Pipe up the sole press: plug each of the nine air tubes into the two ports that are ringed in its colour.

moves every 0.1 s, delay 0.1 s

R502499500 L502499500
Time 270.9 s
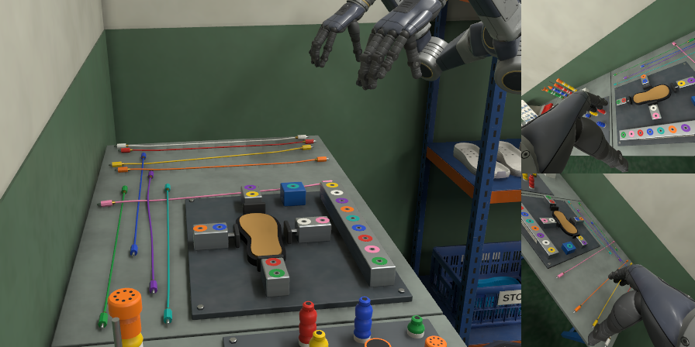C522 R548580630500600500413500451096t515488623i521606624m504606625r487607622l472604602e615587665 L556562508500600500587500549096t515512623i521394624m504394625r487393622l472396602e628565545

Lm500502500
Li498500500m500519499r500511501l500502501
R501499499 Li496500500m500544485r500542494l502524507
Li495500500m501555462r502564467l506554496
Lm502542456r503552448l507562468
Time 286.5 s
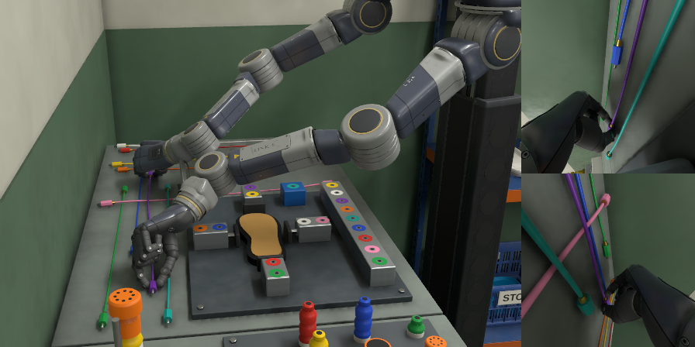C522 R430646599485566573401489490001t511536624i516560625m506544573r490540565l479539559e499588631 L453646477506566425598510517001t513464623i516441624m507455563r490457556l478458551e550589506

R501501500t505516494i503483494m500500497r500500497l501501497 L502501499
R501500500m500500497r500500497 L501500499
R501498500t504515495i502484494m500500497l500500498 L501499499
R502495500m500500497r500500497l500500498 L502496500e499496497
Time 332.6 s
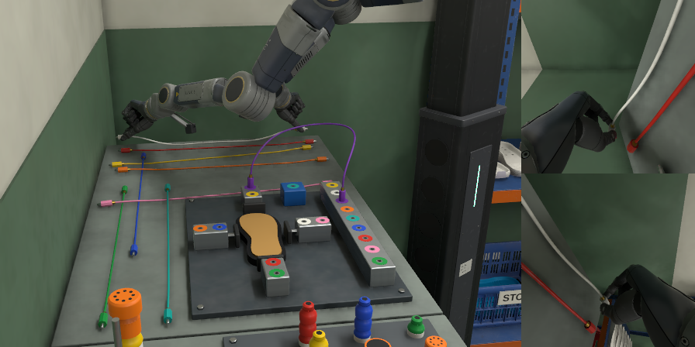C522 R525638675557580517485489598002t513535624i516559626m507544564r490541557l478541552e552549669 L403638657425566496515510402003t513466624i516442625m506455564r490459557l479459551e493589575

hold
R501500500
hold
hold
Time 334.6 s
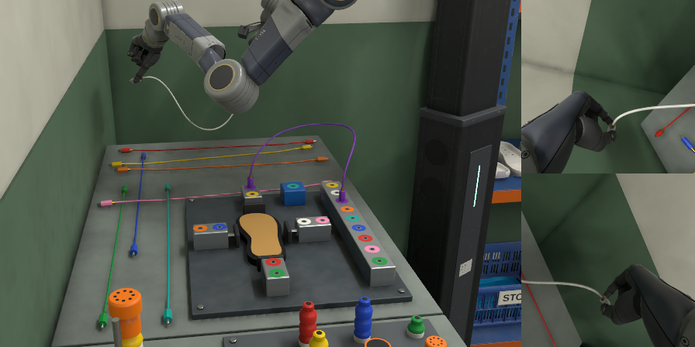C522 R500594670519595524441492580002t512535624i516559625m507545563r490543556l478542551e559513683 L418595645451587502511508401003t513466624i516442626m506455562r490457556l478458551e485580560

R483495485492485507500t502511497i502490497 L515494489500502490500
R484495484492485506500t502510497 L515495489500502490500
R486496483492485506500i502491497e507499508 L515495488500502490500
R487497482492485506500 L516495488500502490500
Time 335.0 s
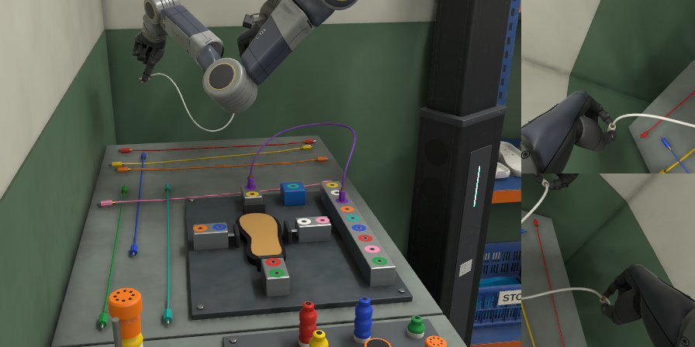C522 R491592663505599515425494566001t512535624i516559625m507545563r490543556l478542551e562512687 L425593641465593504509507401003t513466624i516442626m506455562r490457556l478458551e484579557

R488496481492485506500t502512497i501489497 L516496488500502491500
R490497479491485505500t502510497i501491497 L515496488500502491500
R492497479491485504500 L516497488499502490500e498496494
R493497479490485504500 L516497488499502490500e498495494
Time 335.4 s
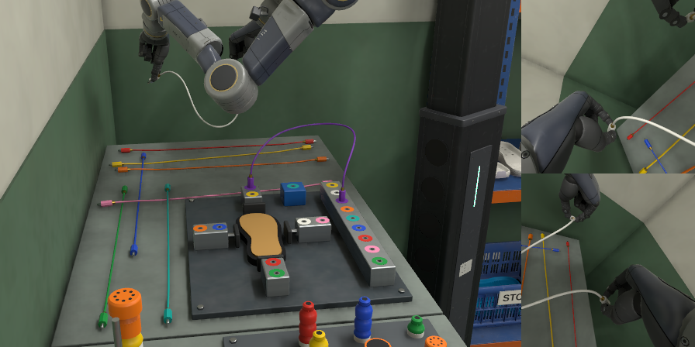C522 R485591654495600503412494547001t511536624i516559626m507545563r490543556l478542551e565513691 L431591635478598505507507400003t513466624i516442626m506455562r490457556l478458551e485579555

R495498478490485504500 L515497487500502490500
R497498477490485503500e505509507 L515497487500502490500
R499499477490485502500e504506505 L516498487499502490500
R500498477490486502500e504508505 L516498487499502490500
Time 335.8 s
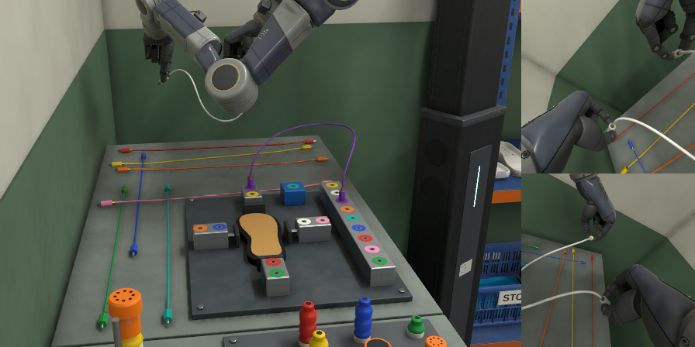C522 R482591643492599487404496527001t511535624i517559625m507545563r490543556l478542551e567517695 L438591630494600505505506400003t513466624i516442626m506455562r490457556l478458551e486578552

R503498477490486501500 L516498487499502490500
R505499478490485500500 L516498487499502490500
R506499479490485500500 L516498487499502490500
R507500478490485500500 L516499486499502490500
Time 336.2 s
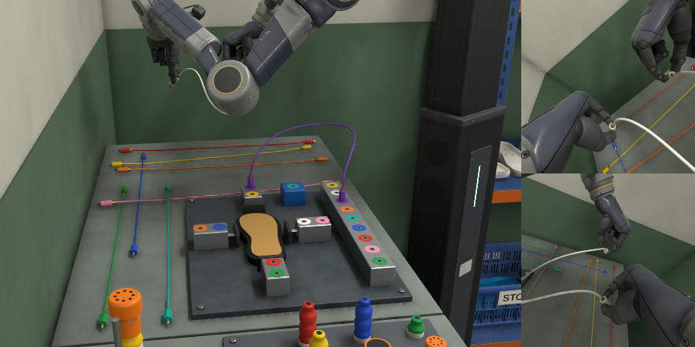C522 R483590633496596471400497505001t511535624i517559625m507545563r490543556l478542551e569521697 L446590624509600504502504400003t513466624i516442626m506455562r490457556l478458551e487578550

R509499479490485499500 L515499486499502490500
R511500480491485499500e503528502 L515499486499502490500
R512500481491485498500e501529499 L516499486499502491500
R514500481490484497500e501531497 L516500486499502491500
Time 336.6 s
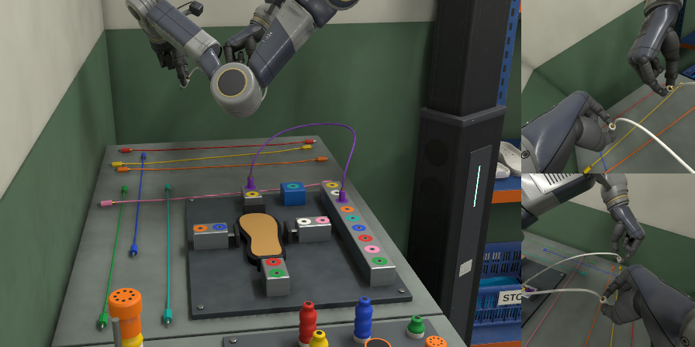C522 R486590623505590457401498483001t511535624i517559625m507545563r490543556l478542551e570532698 L452590618524597503500503400003t513466624i516442626m506455562r490457556l478458551e489579549

R516501482490484497500 L515500486499502490500e501497490
R516500484491485497500 L514499486499502490500e500492486
R518501486492485496500 L514500485499502490500e501492485
R519501487492484495500 L515501486499502490500e502492486
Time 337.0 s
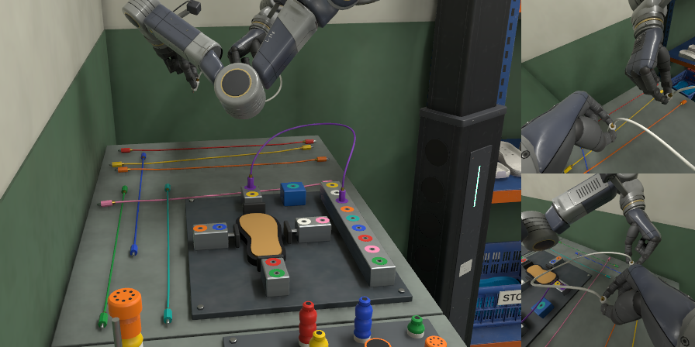C522 R493590615521583448408499461001t511535624i517559625m507545563r490543556l478542551e571544697 L459590612538593501497502400003t513466624i516442626m506455562r490457556l478458551e490578544

R520502489491485495500 L514501486498502491500e502492486
R520502491492485495500 L514501485498502491500e502492486
R521502493493485494500 L514501485499502490500e502492486
R521502493493485493500 L513502485499502490500e502491487
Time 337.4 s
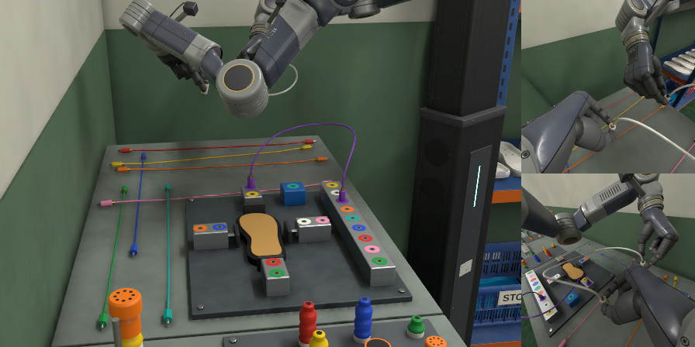C522 R502590610539574445419499441001t511535624i517559625m507545563r490543556l478542551e570552693 L466590606551586498494501400003t513466624i516442626m506455562r490457556l478458551e492575538

R521504495493485493500 L513503485498502490500e503491487
R520506496493485493500 L514505484498502491500e504491487
R517514495495487494500 L515513484499502493500e507493485
R513521493497491495500 L515520485499502494500e511498487
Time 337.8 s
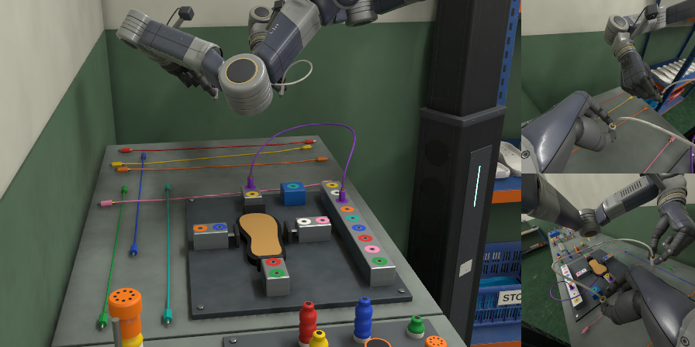C522 R511592608559563449434500424001t511535624i517559625m507545563r490543556l478542551e567557687 L472592599563578494491500400003t513466624i516442626m506455562r490457556l478458551e494572532

R508516494498495497500 L510514490e507501494
Rt504510497i501492498 L505504497
hold
hold
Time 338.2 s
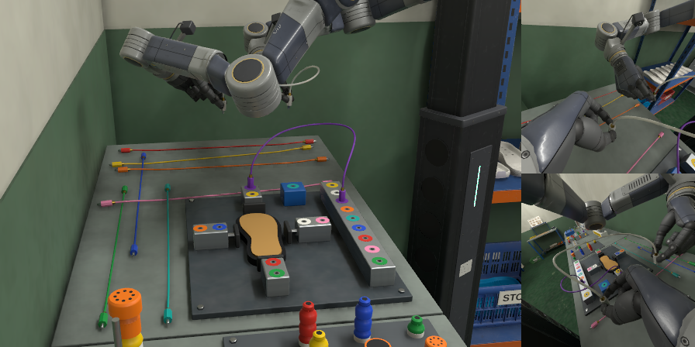C522 R514598606566558452442500419001t512535624i517559626m507545563r490543556l478542551e565560683 L476597595567574493490500401003t513466624i516442626m506455562r490457556l478458551e497571528

hold
hold
B500500501
B499500506
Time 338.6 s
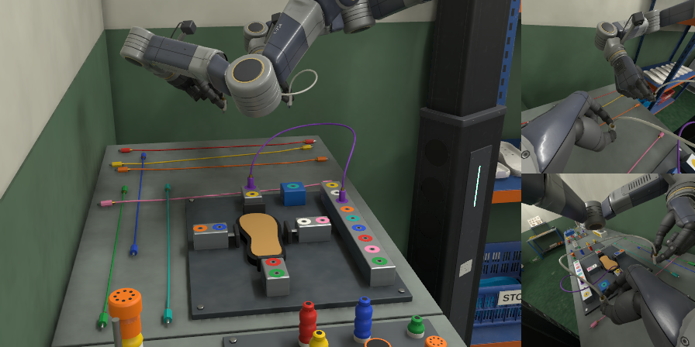C522 R514598607566558452442500419001t513536624i516559626m507545563r490543556l478542551e565560683 L476597595567574493490500401003t513466624i516442626m506455562r490457556l478458551e497571528

Rt501509497i501490497 B498499516
B497498528
B497497539
B496496549
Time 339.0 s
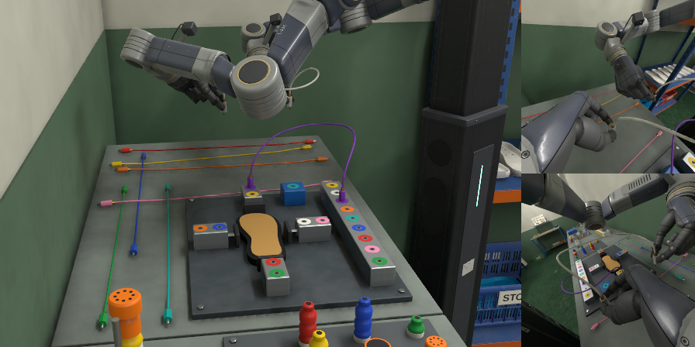C522 R515598602569558457447500415001t512536624i516559626m507545563r490543556l478542551e559560680 L477597588567574497496499400003t513466624i516442626m506455562r490457556l478458551e504571521

B495495558
B494495565
B494495570
B493495574
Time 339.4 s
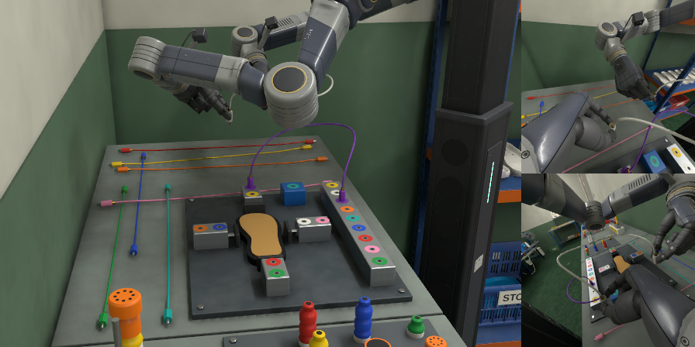C522 R517598589575558468460500408001t512536624i516559626m507545563r490543556l478542551e550560675 L481597570567574507511499401003t513466624i516442626m506455562r490457556l478458551e517571509

B493494577
B493494577
B493494575
B493495572
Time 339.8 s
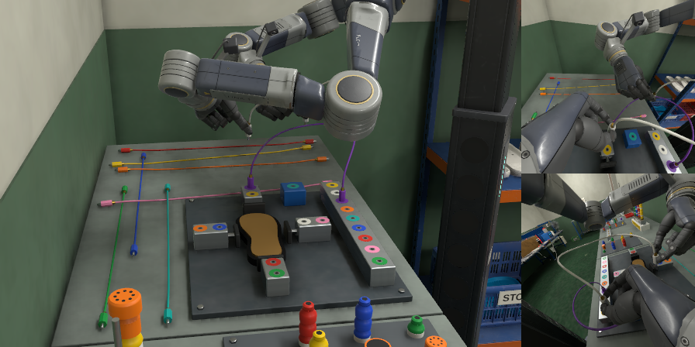C522 R523598571580558486483500401001t512536624i516559626m507545563r490543556l478542551e536560662 L494597544563574523534500406003t513466624i516442626m506455562r490457556l478458551e542571494

B494495567
B495495561
B496496552
B496497543
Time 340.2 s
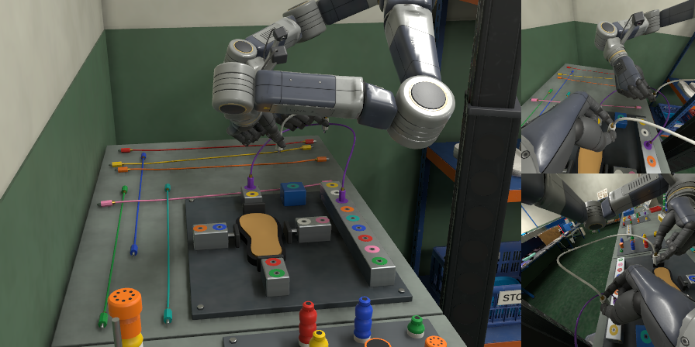C522 R533598557581558503504500400001t512536624i516559626m507545563r490543556l478542551e526560649 L509597525557574535553500415003t513466624i516442626m506455562r490457556l478458551e567571485

B497498532
B498498521
B499499510
hold
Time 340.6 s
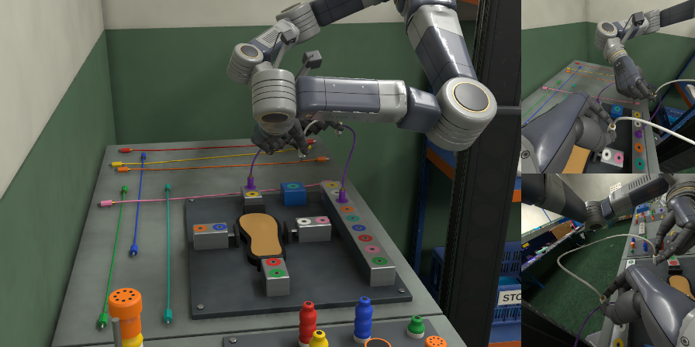C522 R539598551581558512514500401001t512536624i516559626m507545563r490543556l478542551e522560641 L519597516553574541561500421003t513466624i516442626m506455562r490457556l478458551e580571483

hold
hold
hold
hold
